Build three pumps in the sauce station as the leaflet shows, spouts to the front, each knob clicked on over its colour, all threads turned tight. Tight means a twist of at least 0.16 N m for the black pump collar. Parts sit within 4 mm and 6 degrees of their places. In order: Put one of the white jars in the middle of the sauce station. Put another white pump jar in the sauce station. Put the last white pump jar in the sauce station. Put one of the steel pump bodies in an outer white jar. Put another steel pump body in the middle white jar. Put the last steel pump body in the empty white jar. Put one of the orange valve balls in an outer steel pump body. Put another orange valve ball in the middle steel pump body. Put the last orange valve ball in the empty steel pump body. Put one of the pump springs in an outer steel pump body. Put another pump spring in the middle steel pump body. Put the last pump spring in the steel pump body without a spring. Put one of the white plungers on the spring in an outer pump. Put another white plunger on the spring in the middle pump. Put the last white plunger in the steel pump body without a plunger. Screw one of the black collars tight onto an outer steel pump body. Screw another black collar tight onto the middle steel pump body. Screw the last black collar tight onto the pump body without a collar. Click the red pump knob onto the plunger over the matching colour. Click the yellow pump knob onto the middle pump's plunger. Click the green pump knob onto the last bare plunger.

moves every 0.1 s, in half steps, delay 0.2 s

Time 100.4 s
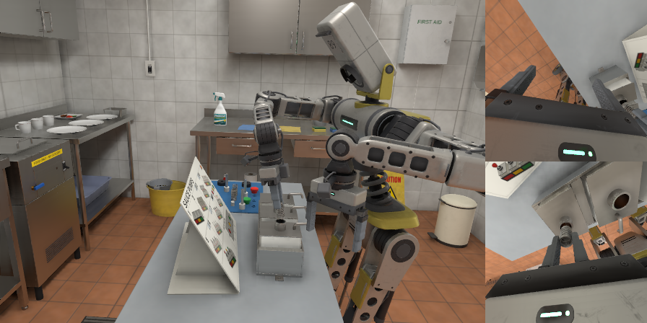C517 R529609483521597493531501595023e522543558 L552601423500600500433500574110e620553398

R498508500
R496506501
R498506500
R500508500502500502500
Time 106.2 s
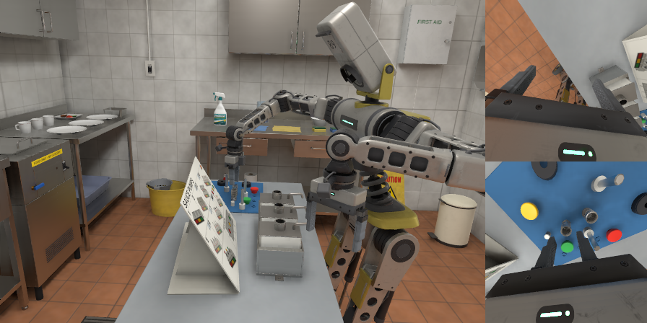C517 R494637603500600500534500594040e546550640 L552601423500600500433500574110e620553398

R500522500
hold
R500500500
hold
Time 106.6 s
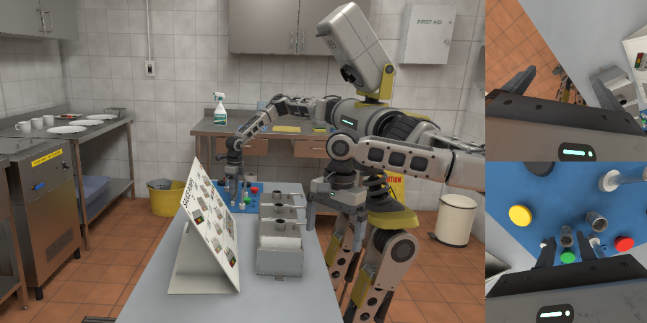C517 R494646603500600500534500594040e544553638 L552601423500600500433500574110e620553398

R500500500500500500479
hold
hold
hold
hold
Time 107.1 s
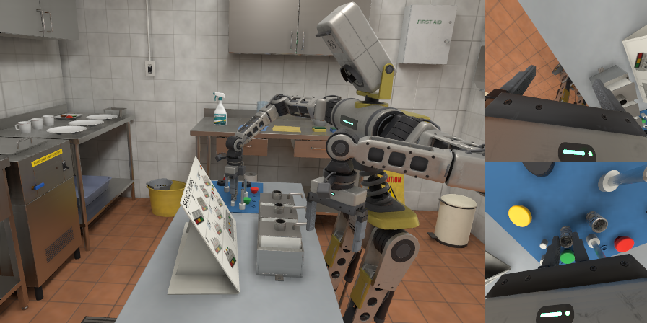C517 R494646603500600500534500594023e544553638 L552601423500600500433500574110e620553398

R500500500500500500495
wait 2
R500476500e503486505
R502450498e512478509
R508424482500500498500e515472511
R516410461497498497500e512468508
R525410437496498493500e502470500
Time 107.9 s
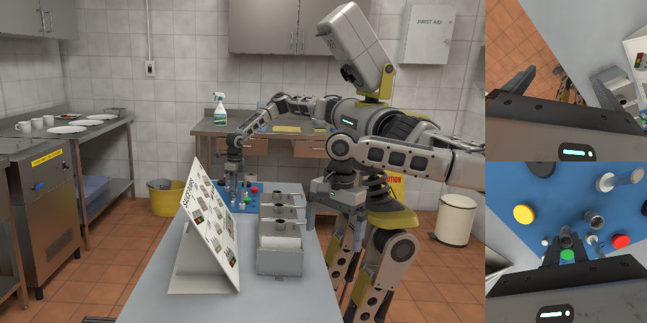C517 R494641603500600500534500594023e545551639 L552601423500600500433500574110e620553398

R534420416498500490500e487470487
R540430405498498490500
R542436398498498490500
R545448393498498490500
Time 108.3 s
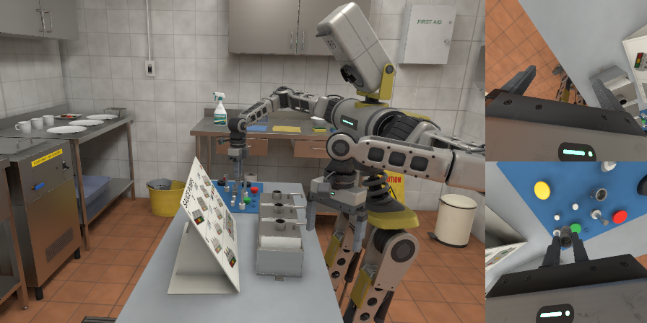C517 R500620587505600498534500594023e544542638 L552601423500600500433500574110e620553398

R544458389496498491500
R546468387496498491500e453474437
R547478384496500493500e453474429
R549486382496500493500
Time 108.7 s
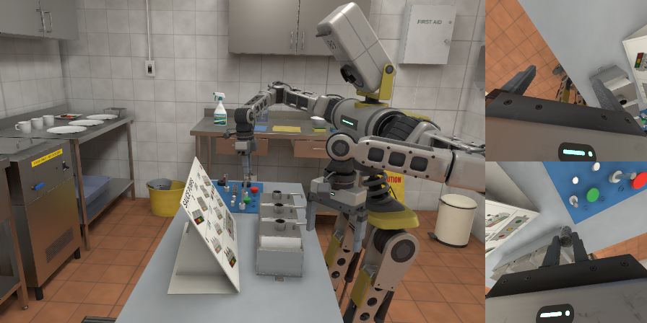C517 R508610567510599497532500595023e537539630 L552601423500600500433500574110e620553398

R547490383496498493500
R547494383496498493500
R547496384497500495500
R545498391497500495500
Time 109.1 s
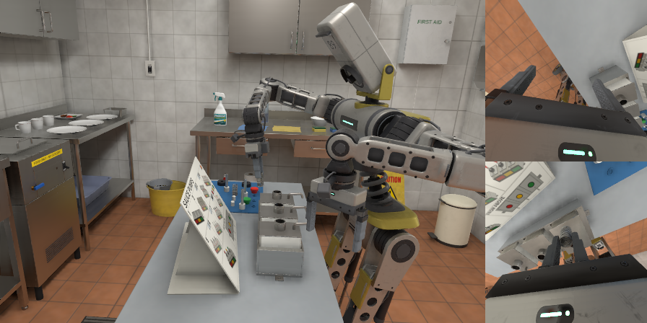C517 R520606538517598495531500595023e524534607 L552601423500600500433500574110e620553398

R540500405497498495500
R528508432
R517514457498500498500
R508510482
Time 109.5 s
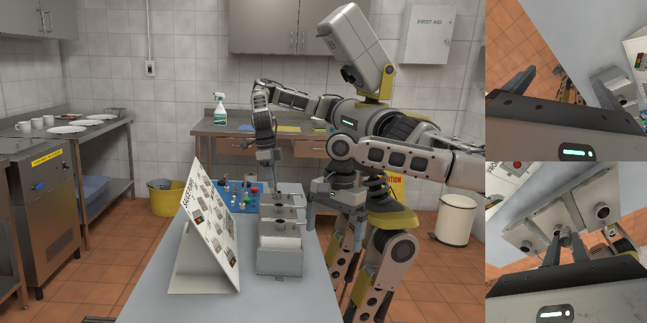C517 R528606518520598494530500595023e520535591 L552601423500600500433500574110e620553398

R501502496
R498500500
hold
hold
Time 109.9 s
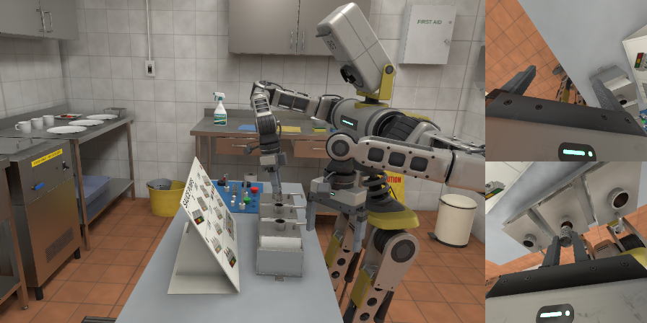C517 R531608512521597493530500595023e519536586 L552601423500600500433500574110e620553398

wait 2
R500502502
R500506502
R503510503e500498500
R503510503e500498500
R500510500e500502498
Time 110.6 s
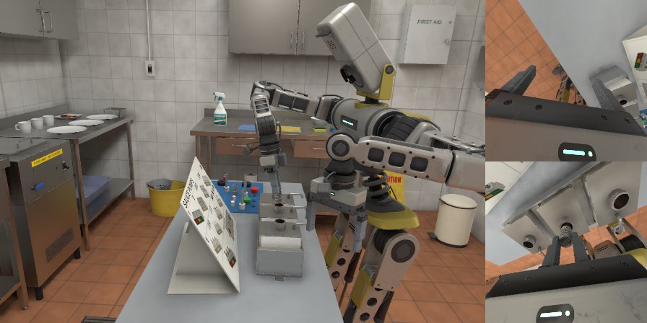C517 R531609513521597493531500595023e519536586 L552601423500600500433500574110e620553398

R498508500
R496506501
R498506500
R500508500500500502500
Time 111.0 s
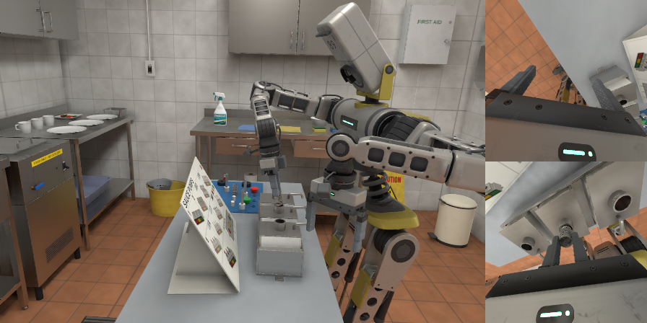C517 R531611513521597493530500595023e519537586 L552601423500600500433500574110e620553398

R502508500503500505500
R504506499505500511500
R504506499504500516500
R504506499504500516500
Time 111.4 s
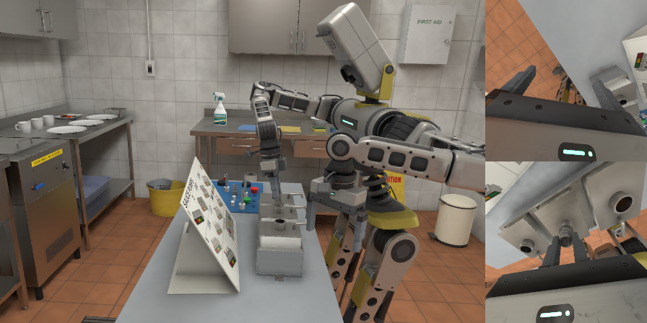C517 R531612513519598494530500595023e519537585 L552601423500600500433500574110e620553398

R506506499506500515500
R505506497506500515500
R503506497505500513500
R502508500
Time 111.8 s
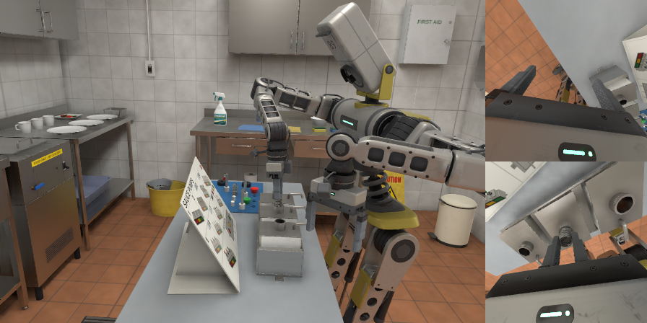C517 R532614513507600498531500595023e520533581 L552601423500600500433500574110e620553398

R502510500500500502500
R502512500
R502512500500500502500
R500512500
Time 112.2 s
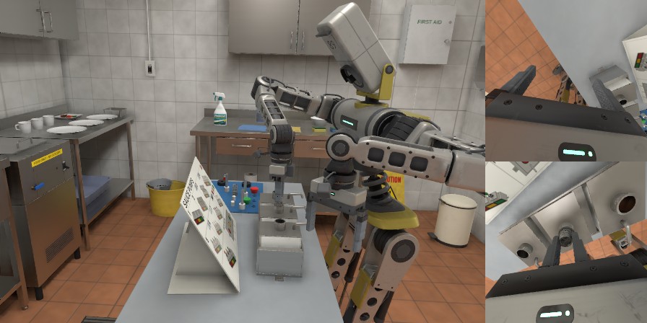C517 R532616512502600500530500595023e520532578 L552601423500600500433500574110e620553398

R500512500500500502500
R500510500
hold
R500502500500500500511
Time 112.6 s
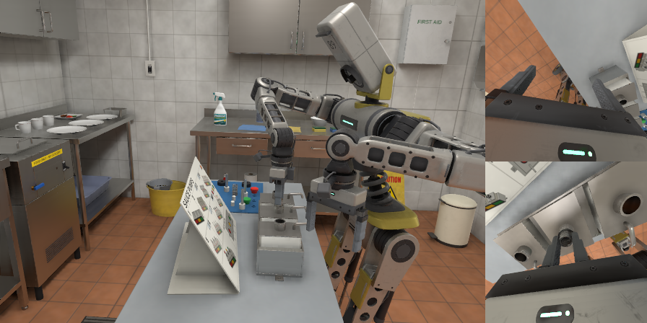C517 R532618512500600500531500595023e520533577 L552601423500600500433500574110e620553398

hold
hold
hold
hold
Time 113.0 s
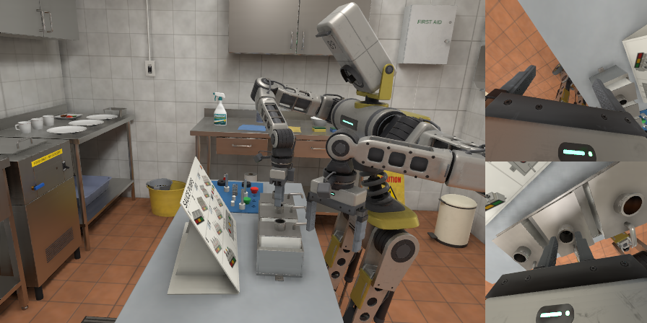C517 R532619512500600500531500595034e520533577 L552601423500600500433500574110e620553398

hold
R497480507
R493464522
R480472556
R467494590
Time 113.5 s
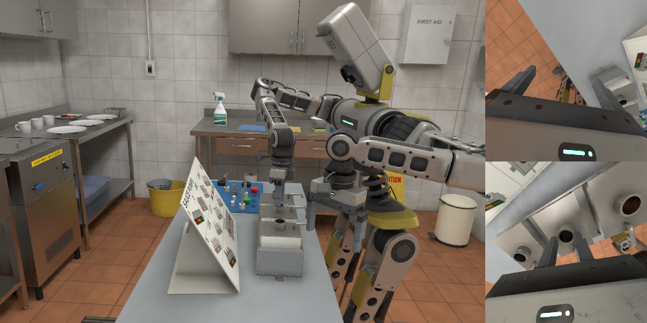C517 R532617513500600500531500595034e520532578 L552601423500600500433500574110e620553398

R460510610500502500500
R457516617500502500506e524502612
R457518617
R459518616
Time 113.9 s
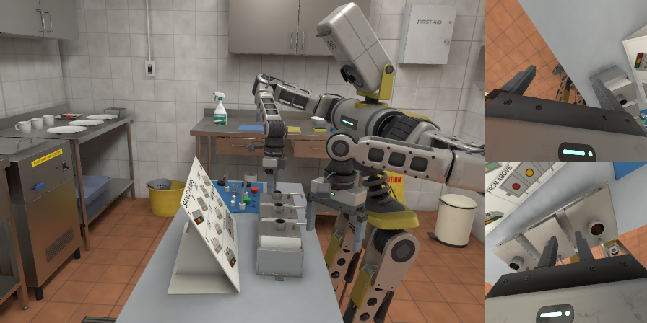C517 R526615530500600500531500595034e522531596 L552601423500600500433500574110e620553398

R457520619
R457518619502502502500e556534602
R457518617e560540591
R459520616e564544582
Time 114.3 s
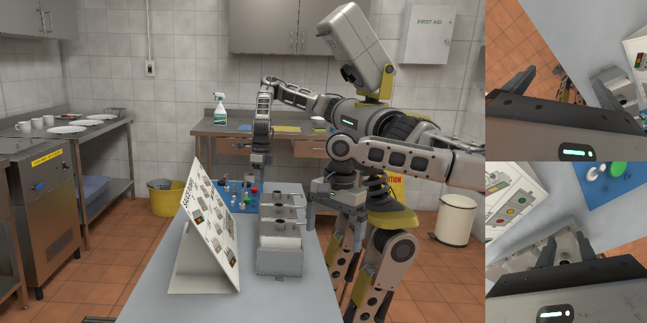C517 R517619556500600499531501595040e531534620 L552601423500600500433500574110e620553398

R457520617502502500500e563540570
R457518619e557528553
R457518617e550514540
R457518615e542518531
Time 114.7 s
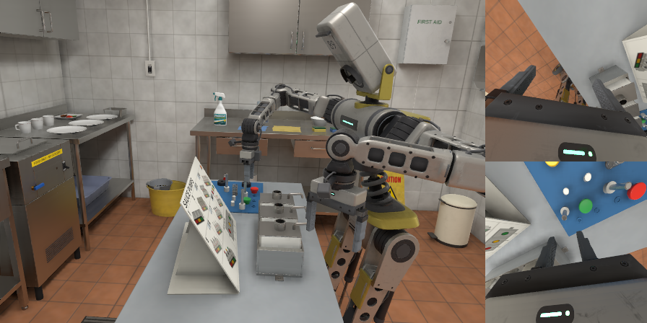C517 R508623581500600499533500594040e545543638 L552601423500600500433500574110e620553398

R459516608500502500500e534520523
R465516598e522520515
R474512574e514514509
R482506547e505504503
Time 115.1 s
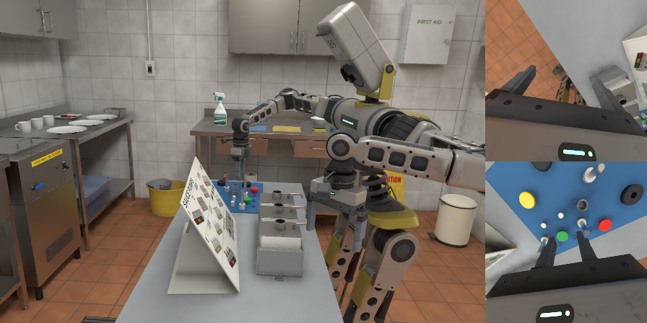C517 R499627606501600499534500594040e554547645 L552601423500600500433500574110e620553398

R491504523e502502502
Re500500500
hold
hold
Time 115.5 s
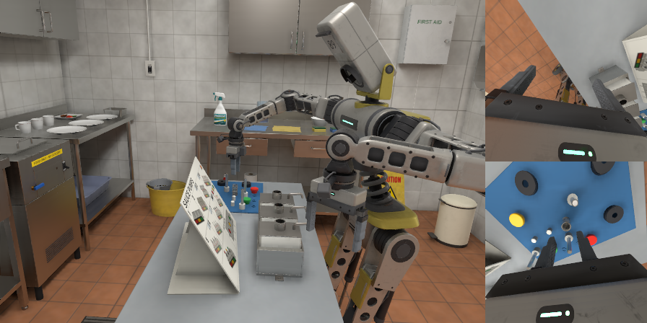C517 R495629618501600499534500594040e556549647 L552601423500600500433500574110e620553398

hold
hold
R500520498
R500544498
R500560500
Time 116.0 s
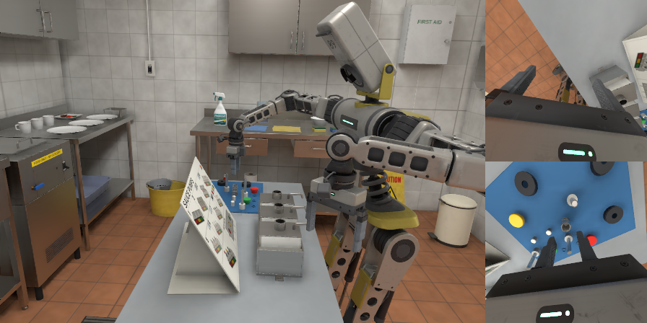C517 R494629618500600500534500594040e556549647 L552601423500600500433500574110e620553398

R498564500
R500556500
R500542500
R500522500
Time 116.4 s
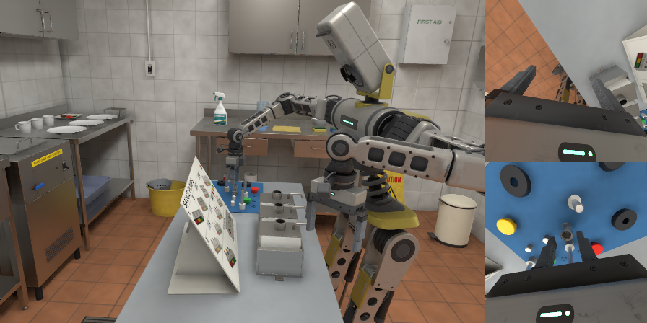C517 R494642618501600500534500594040e552552644 L552601423500600500433500574110e620553398

hold
hold
hold
R500500500500500500479
hold
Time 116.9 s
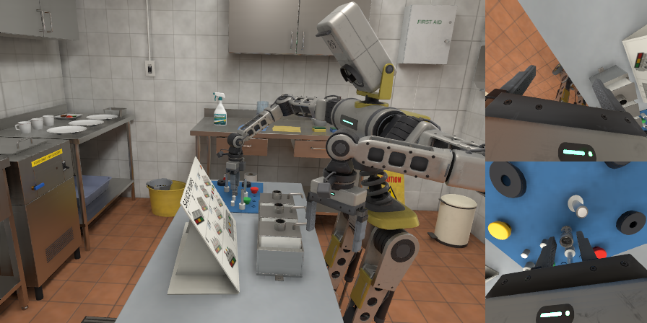C517 R494646618500600500534500594040e551554643 L552601423500600500433500574110e620553398

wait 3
R500500500500500500495
hold
hold
R500476500
R501450496
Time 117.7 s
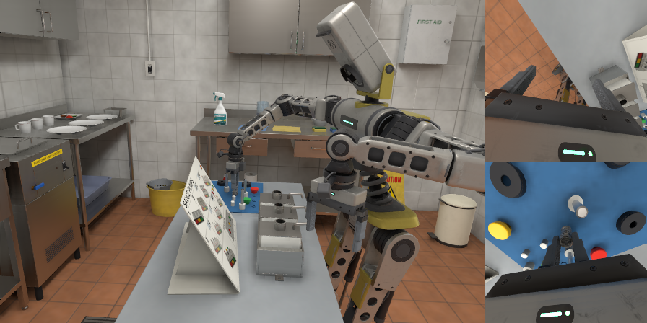C517 R494646618500600500534500594023e551554643 L552601423500600500433500574110e620553398

R507428476e514474509 Le500502500
R513420450499500496500
R519422424498500492500
R526428406498498490500
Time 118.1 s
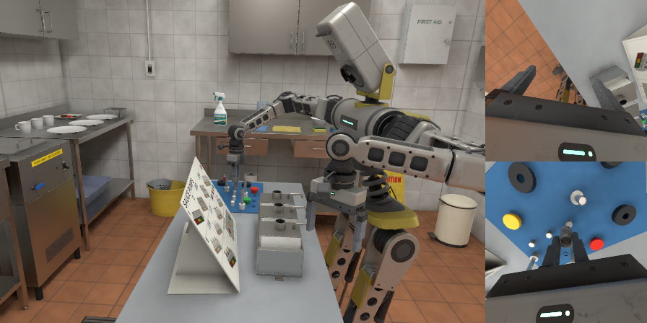C517 R495634614500600500534500594023e553551645 L552601423500600500433500574110e620553398

R530434397498498490500
R531438394496498491500
R537442393496498491500e462474468
R545450391496498491500e461470464
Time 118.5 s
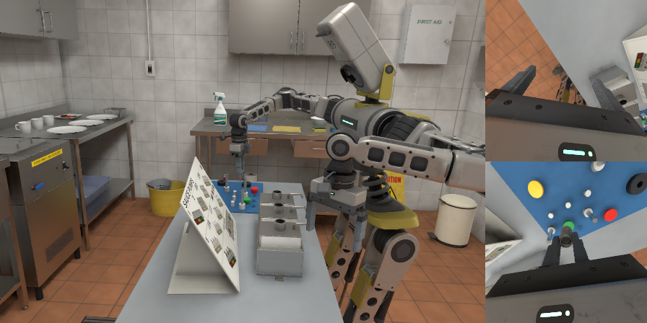C517 R501619594506600498533500594023e550546643 L552601423500600500433500574110e620553398

R553460391496500491500e460474460
R560468394496500491500e459476454
R568478396496498491500
R573488399496498491500
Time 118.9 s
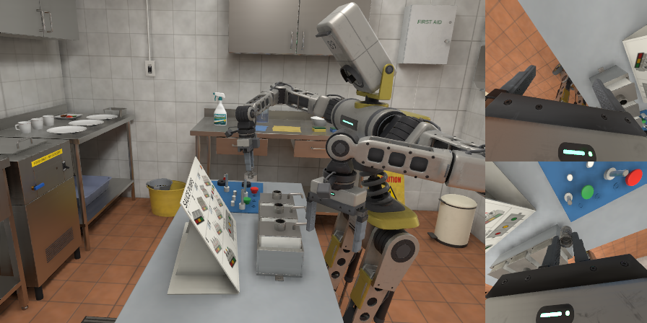C517 R511608570513599496532500595023e541540635 L552601423500600500433500574110e620553398

R571496406496498491500
R565500415496500493500
R547508438497500495500
R529512465
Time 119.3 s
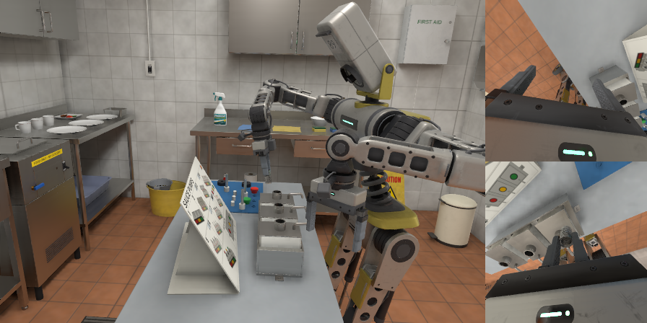C517 R528606547520598494531500595023e530536620 L552601423500600500433500574110e620553398

R513510485
R503504495
R500500498500500498500
hold
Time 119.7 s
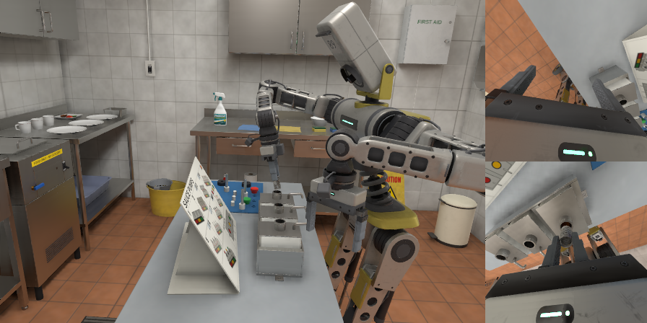C517 R532608542521598493531500595023e527537616 L552601423500600500433500574110e620553398

R498500500
hold
hold
hold
R500502500
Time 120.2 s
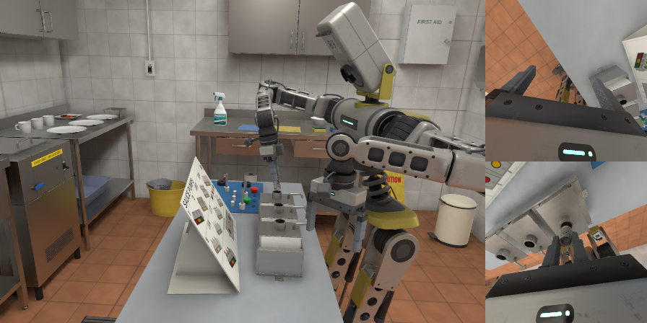C517 R532608542522597493531500595023e527537615 L552601423500600500433500574110e620553398

R500506502
R500510502e500498500
R500512502
R500510500
R498508500
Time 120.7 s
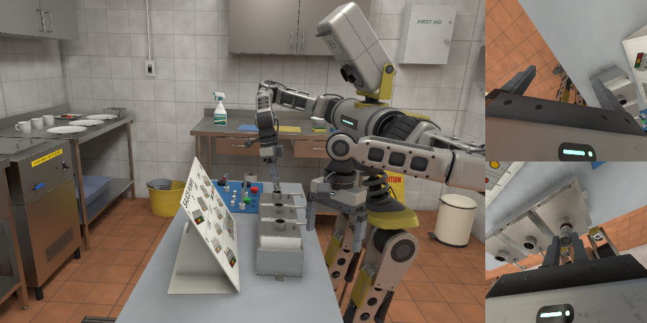C517 R532609542522597493531500595023e527537615 L552601423500600500433500574110e620553398

R496506501
R498506500500500502500
R500506500
R502508500502500508500
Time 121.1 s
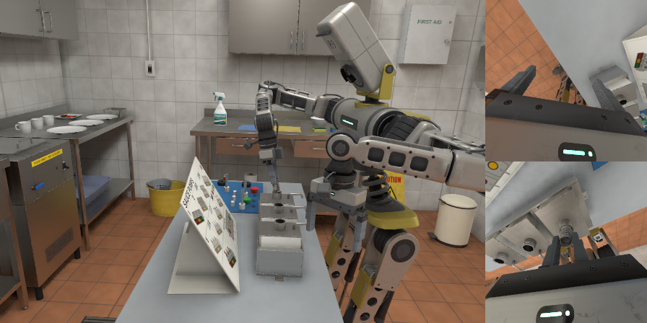C517 R532611542522597493531500595023e527538615 L552601423500600500433500574110e620553398

R504506499503500514500
R506504499504500518500
R506506499506500515500
R505506497505500513500
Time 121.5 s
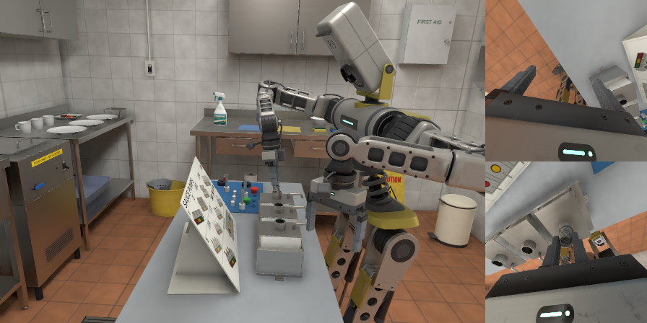C517 R532613542514599495531501595023e527537614 L552601423500600500433500574110e620553398

R505506497505500513500
R504508499505500511500
R502510500501500506500
R502512500500500502500
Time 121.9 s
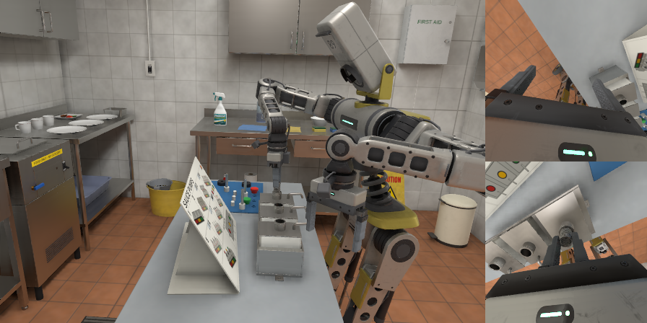C517 R533614542504600499531500595023e525535611 L552601423500600500433500574110e620553398

R502512500500500502500
R500510500
R500510500
R500512500500500502500
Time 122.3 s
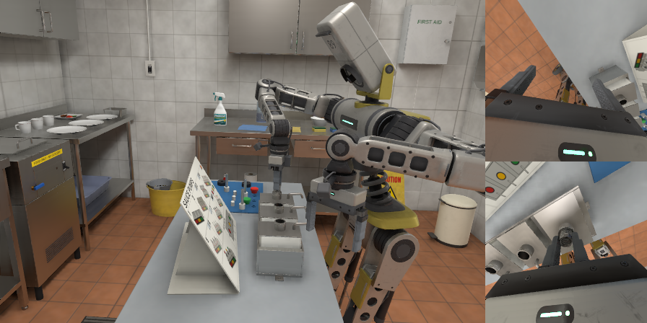C517 R534616542501600500531500595023e525536609 L552601423500600500433500574110e620553398

R502510500
hold
R500502500500500500511
hold
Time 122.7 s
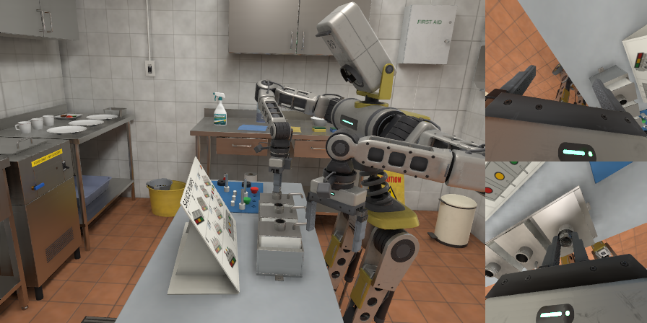C517 R534619542500600500531500595023e524537608 L552601423500600500433500574110e620553398

R500500500
hold
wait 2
R495480507
R488464521e519474529
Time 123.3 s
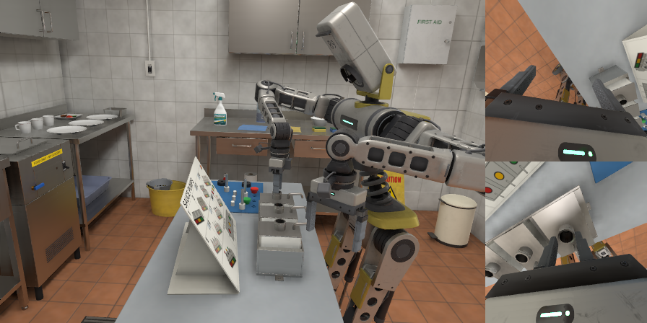C517 R534619542500600500531500595034e524537608 L552601423500600500433500574110e620553398

R471472552
R452492585
R440508604500502500500
R439516610500502500496
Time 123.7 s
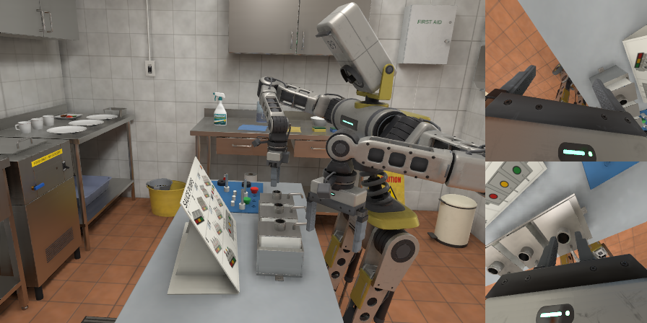C517 R531614547500600500531500595034e528534615 L552601422500600500433500574110e620553398

R439518610e565520575
R437518611502502500500
R437516609
R437518609
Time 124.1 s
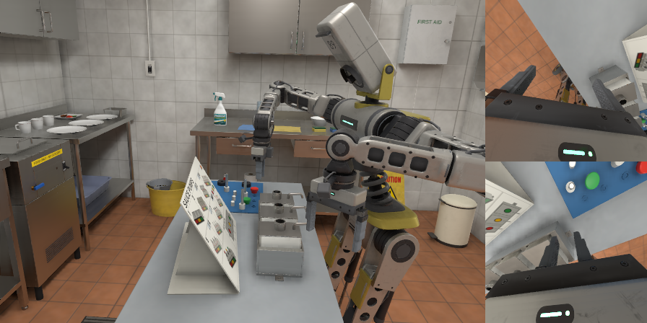C517 R518616570500600499532501595030e542539635 L552601423500600500433500574110e620553398

R437518611
R437518611502502502500
R437518611
R436516607
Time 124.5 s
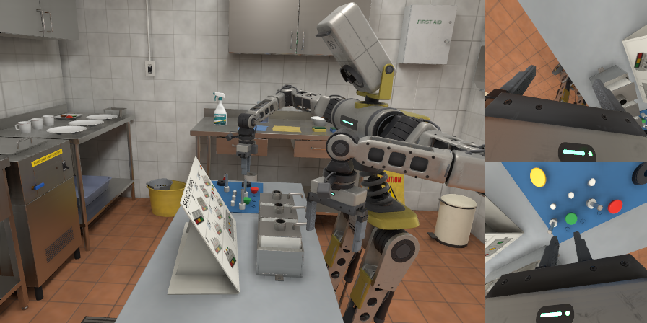C517 R504620594501600499533500595030e552544644 L552601423500600500433500574110e620553398

R439514602
R445512591500502502500
R458510567
R473508543
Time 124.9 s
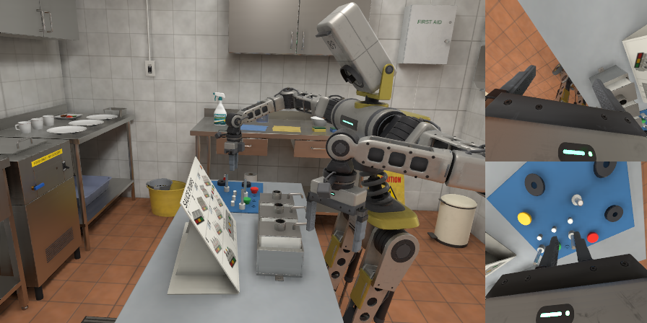C517 R490624621501600500534500594030e553547645 L552601423500600500433500574110e620553398

R484502520
hold
hold
R500500500
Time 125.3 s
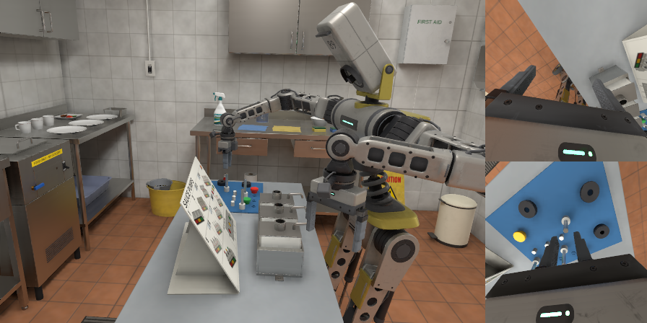C517 R485625629500600500534500594030e551548644 L552601423500600500433500574110e620553398

R500504500
R500522500
R500540500
R500556500
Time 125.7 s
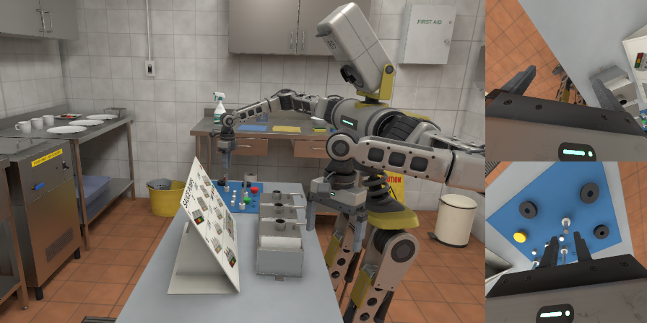C517 R484626629500600500534500594030e551548644 L552601423500600500433500574110e620553398

R500560498
R500552498
R500538500
R500520500
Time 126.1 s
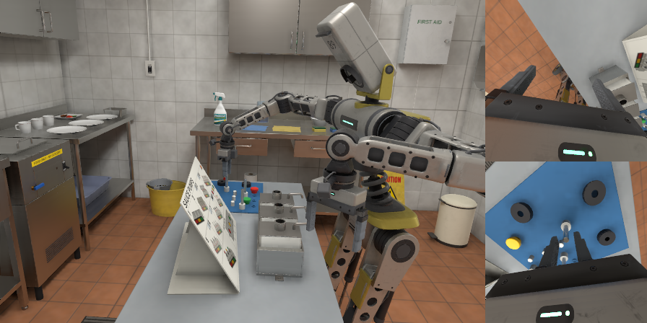C517 R484637629500600500534500594030e549551642 L552601423500600500433500574110e620553398

R500506500
hold
hold
R500500500500500500470
hold
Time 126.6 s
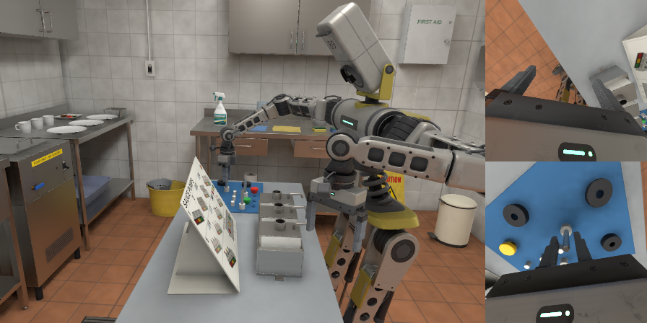C517 R484642629500600500534500594030e547553641 L552601423500600500433500574110e620553398

hold
hold
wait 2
R500476498
R502450489
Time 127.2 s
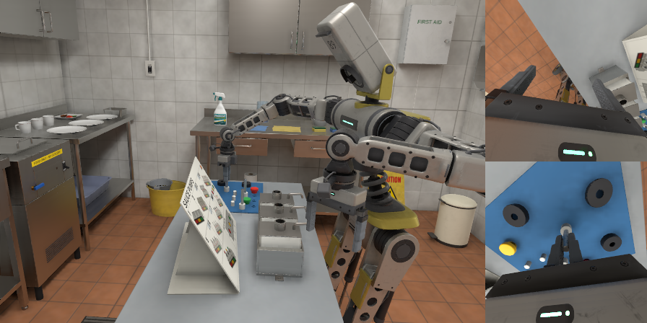C517 R484642629500600500534500594011e547553641 L552601423500600500433500574110e620553398

R506438454500500498500
R509440416499498496500e492474494
R510446391499498494500e479470482
R512452380499500494500
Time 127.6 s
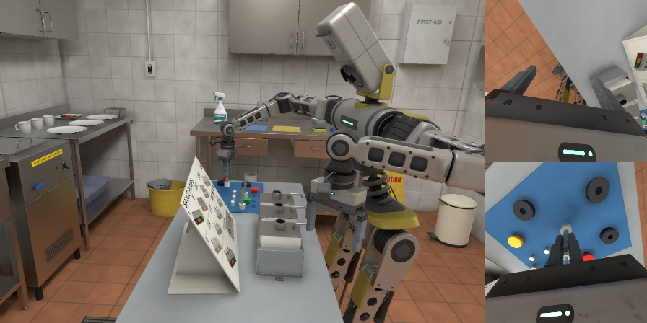C517 R485633624500600500534500594011e549550642 L552601423500600500433500574110e620553398

R513456376499500494500
R513456376497500495500
R513456378497498495500
R517458377497498495500e455474447
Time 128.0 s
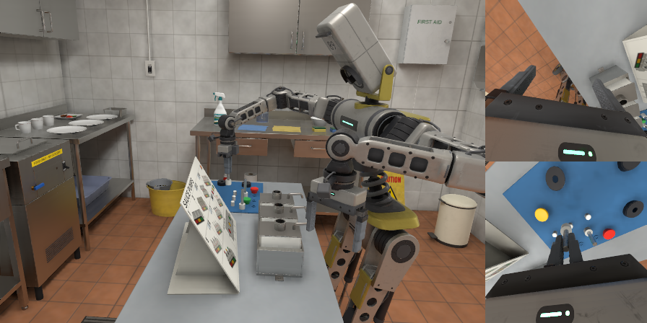C517 R487622599504600499534499594011e543545637 L552601423500600500433500574110e620554398

R521460376497500495500e456472440
R525462375497500495500e456478434
R529468376497498495500e460482431
R533472377497498495500e462480425
